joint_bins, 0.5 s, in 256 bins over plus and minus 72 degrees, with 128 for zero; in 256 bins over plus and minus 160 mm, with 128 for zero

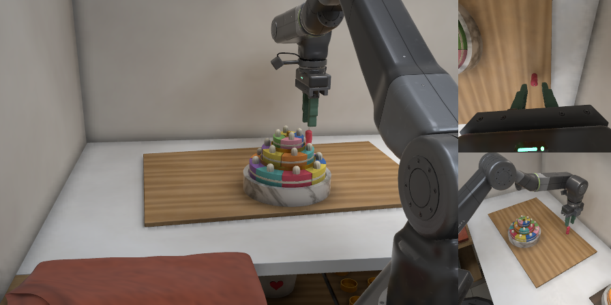R joints 43 66 37 0 77 -90, 541 -532 93, 0 0 -100, 73 -68 0, 30. Torso joints 445. Base. Camera -46 599 462, 56 -76 -34, -80 -59 0

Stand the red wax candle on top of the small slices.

128 130 129 128 125 128 69 128 128 128 128
